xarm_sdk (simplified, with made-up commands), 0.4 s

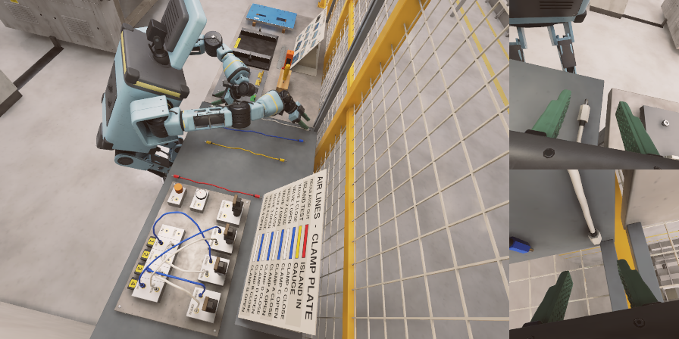R 818 -248 62, 69 -44 -58, 52 85 -3, 57. L 368 29 62, -70 41 -58, 50 87 1, 58. Base. Camera 150 -1007 1062, 25 46 -85, 95 -30 11
right.set_servo_cartesian([818.0, -248.4, 62.0, -177.3, 54.6, 150.6])
right.set_gripper_position(442)
left.set_servo_cartesian([368.0, 29.0, 62.2, 179.5, -54.4, 150.5])
left.set_gripper_position(445)
base.move(0.0, 0.0, 0.0)

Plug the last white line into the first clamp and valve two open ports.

right.set_servo_cartesian([829.2, -248.6, 58.0, -178.0, 55.2, 151.2])
left.set_servo_cartesian([364.4, 27.8, 58.2, 179.9, -55.1, 150.2])
